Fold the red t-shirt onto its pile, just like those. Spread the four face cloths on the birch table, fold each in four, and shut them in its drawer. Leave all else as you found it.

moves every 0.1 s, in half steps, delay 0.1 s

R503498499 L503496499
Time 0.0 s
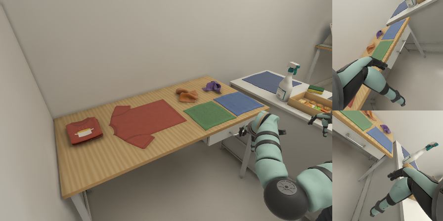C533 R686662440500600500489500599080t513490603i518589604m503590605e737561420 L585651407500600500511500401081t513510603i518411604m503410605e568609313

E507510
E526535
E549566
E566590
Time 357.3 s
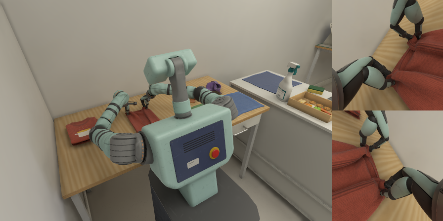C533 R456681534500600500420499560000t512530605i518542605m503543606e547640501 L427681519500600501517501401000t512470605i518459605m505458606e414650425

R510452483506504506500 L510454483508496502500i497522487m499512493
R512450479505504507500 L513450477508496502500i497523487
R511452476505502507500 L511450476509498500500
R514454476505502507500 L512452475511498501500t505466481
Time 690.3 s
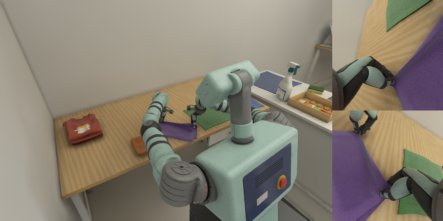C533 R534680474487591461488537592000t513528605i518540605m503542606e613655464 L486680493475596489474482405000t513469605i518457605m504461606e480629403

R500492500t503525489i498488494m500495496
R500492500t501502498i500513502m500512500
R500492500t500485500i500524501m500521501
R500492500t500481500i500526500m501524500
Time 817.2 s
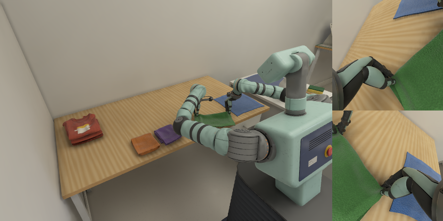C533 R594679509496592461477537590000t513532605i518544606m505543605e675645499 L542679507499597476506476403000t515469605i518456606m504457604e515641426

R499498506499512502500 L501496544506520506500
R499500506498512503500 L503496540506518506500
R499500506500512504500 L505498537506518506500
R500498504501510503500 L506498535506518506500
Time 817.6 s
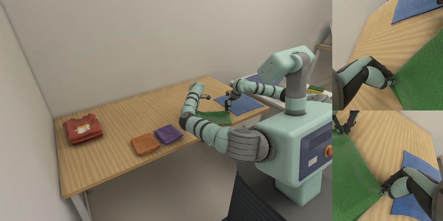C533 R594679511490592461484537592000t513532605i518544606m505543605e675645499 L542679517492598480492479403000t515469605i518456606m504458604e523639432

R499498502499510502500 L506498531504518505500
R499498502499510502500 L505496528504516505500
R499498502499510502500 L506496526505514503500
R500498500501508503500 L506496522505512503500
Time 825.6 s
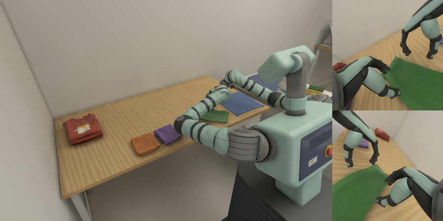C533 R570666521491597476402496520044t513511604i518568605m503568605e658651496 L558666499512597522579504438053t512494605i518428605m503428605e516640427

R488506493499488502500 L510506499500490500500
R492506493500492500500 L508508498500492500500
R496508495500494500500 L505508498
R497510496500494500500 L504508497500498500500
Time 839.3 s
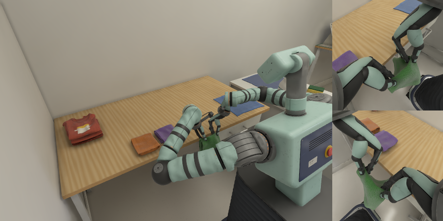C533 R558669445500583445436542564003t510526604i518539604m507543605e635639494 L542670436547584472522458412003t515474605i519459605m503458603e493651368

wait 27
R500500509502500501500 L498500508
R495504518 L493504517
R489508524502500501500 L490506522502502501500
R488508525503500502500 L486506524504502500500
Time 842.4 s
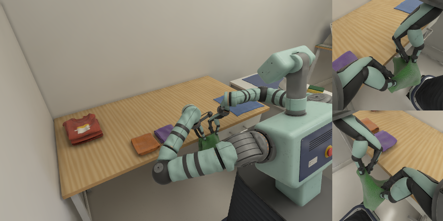C533 R557671448500584446436542564003t510525604i518539604m507543605e635640494 L541671439547584472522458412003t515474605i519459605m503458603e493653370

R487506527 L485506526e511522517
R486506529502500501500 L485506531502500501500e510520524
R486508533 L484506532e509516525
R484508537502500501500 L482506533502500501500
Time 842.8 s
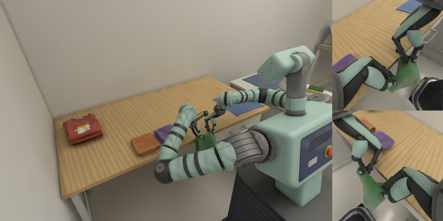C533 R554673453500585447435540565003t510526604i518539604m507543605e635641494 L538673444546584473522459411003t515474605i519459605m503458603e495656373

R481506538 L480504537
R480504539 L479504538
R479502541 L480504539
R479502541e493512492 L478504540
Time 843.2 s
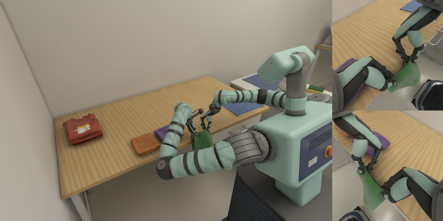C533 R549675462500585447435540565003t510526604i518539604m507543605e635643493 L533675453546584473521460411003t515474605i519459605m503458603e496657379

R479502541 L478502540
R478502543499502502500 L478500540499500502500e513506539
R478502543497502501500 L478500543497500501500
R481502542497500498500 L478500543498500499500
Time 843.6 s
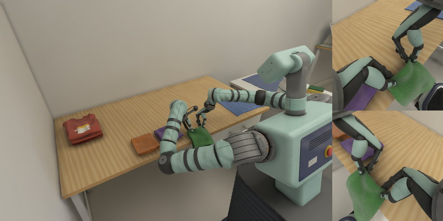C533 R544676471499585447436540565003t510526604i518539604m507543605e632644492 L528676462546584472521459411003t515474605i519459605m503458603e498658386

R479500541 L478500540498500499500
R479500538500500500500 L479500538
R481500538 L480500537
R481498538 L482500536
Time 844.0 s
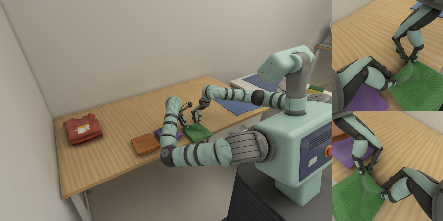C533 R539677481501583445436543564003t510526604i518539604m507543605e628642490 L523677472547583471521457412003t515474605i519459605m503458603e500657394

R482498536 L483498534e518500537
R484498532 L483498531
R487498532 L484498528
R487498527 L486498524
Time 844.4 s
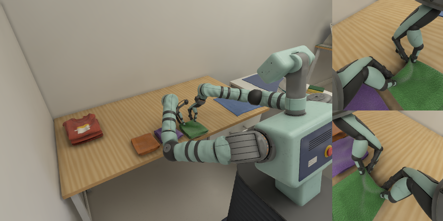C533 R534678489500583445436543564003t510526604i518539604m507543605e623640487 L518677480547583471521457412003t515474605i519459605m503458603e503656402

R489498524 L487498523
R492496518 L491496520
R499496511 L496496511
hold
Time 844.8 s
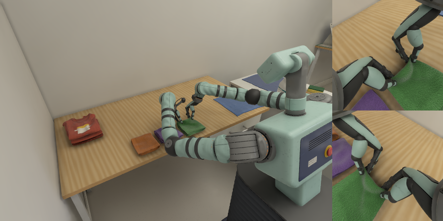C533 R531678494500583445436543564003t510526604i518539604m507543605e618637485 L515678485547583471521457412003t515474605i519459605m503458603e505654407

R503496499
hold
hold
hold
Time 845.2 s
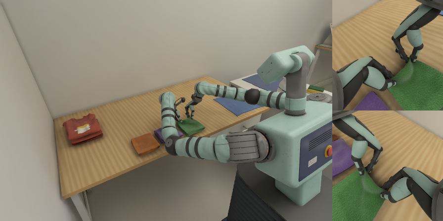C533 R530678495500584445436542564003t510526604i518539604m507543605e618637484 L515678486547583471521458412003t515474605i519459605m503458603e505654407

hold
R505496498
R506496497
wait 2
R504496500t507536483i496479487 L501494498t502464482i495524485
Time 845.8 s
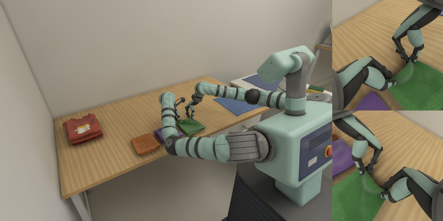C533 R531678495500584445436542564003t510526604i518539604m507543605e618637484 L515678486547583471521458412003t515474605i519459605m503458603e505654407

R503494502t505526490i498489494m497496497 L500494500t501474489i497514493m500500499
Rt503505499i500510501m496511501 L500494500t498496498i499492500m500486502
R504494500t503488500i500526502m497521500 L500492500t497513500i500479501m500479502
R503492502t503484501i500524501m498521500 L500492500t497516500i499476499m501481501
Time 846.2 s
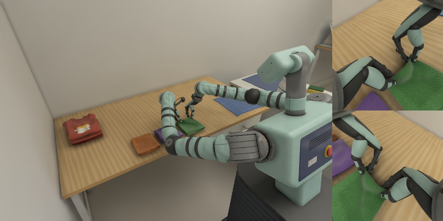C533 R531678495500584445436542564007t510527604i518544605m505549605e618637484 L514677486547583471521458412009t515473604i519454606m503450604e505654407

Rt502481500i499523498m499516499 L500494500t498518500i498478498m500485500
R503494499t500491500i499509499m499507500 L500494500t500508500i499490499m500493500
R504494500t500498499i500503499m500501500 L502494501t500502500i499498500m500497500
R503492502 L502494501
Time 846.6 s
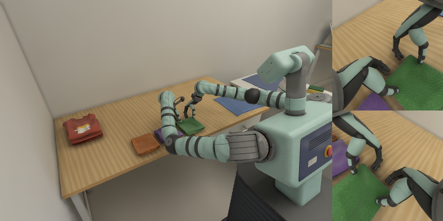C533 R531677496500584445436542564045t513510605i518568605m503568605e618637484 L514677486547583471521458412045t512489605i517431605m503433605e505653408

L500494500i500502500
Rt500501500
hold
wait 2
R503478502503502502500t500502500i500498500m500498500 L502478501503498504500t500497500i500502500m500502500
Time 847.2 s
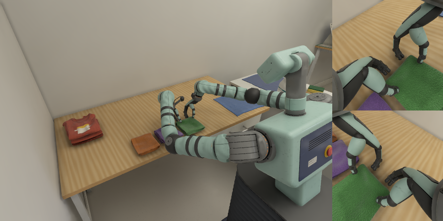C533 R531676496500584445436542564042t513512604i518567605m504567605e618636484 L513676486547583471521458412043t512489605i517434605m504433605e505652408

R503458504507504504500t500507500i499496500 L499458502506496506500t501493499i500504500
R505450503510504503500t500502500i500498500 L497450501508494507500t500498500i500502500
R507452504510504503500t500508500i500495500m500497500 L500452500508494507500t501492499i500505500m500503500
R508462502510504503500t500498500i500500501m499500500 L502462501508496507500t500502500i500499500m500501500
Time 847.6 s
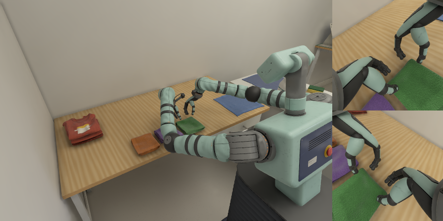C533 R531670497498586449437538568036t513516604i518564605m504565605e619633486 L512670487545586476525462411036t513484604i517436605m504435605e503650408

R511474504511504501500i500501500 L502474501505496507500
R517482507509502500500i500502500m500501500 L508480502505496507500
R523484508509502500500 L516484504508498507500e506508506
R533486511511502501500 L522486505508496507500e509510509
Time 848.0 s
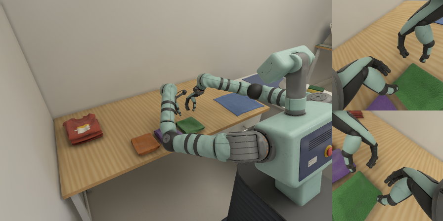C533 R532664499495590456438532572037t513515604i518564605m503565605e622631489 L513664488541589481530468410037t513485604i517436605m504436605e502647407

R540488515511502501500 L529486509505496507500
R547486519509502500500 L535488515505498507500
R555488524510504499500 L540488518506496506500
R561490530510504499500 L550488521506496506500
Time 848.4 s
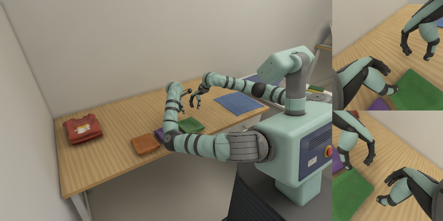C533 R540662503494593463440526575038t513514604i518565605m504565605e630632494 L518662491536592487534474410038t513486604i517435605m504436605e504648409

R568490531510502499500 L555490524505498507500
R575490535508502498500 L559490526505498507500
R580490537508502498500 L562490528506496506500
R582490538510502499500 L565490531506496506500e537502541
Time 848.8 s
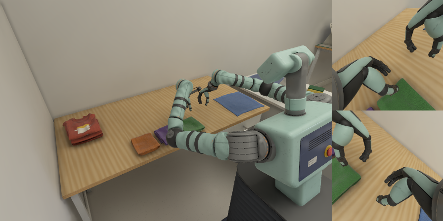C533 R555660510494596471442520579038t513514604i518565605m504565605e644632499 L529660496532594491537479410038t513486604i517435605m504436605e507648414

R582492541511502497500 L567492532506498506500e543502542
R584494542509502496500 L569494532506498506500
R584494542509502496500 L568494531503496506500
R581494540509502496500 L563494530503496506500
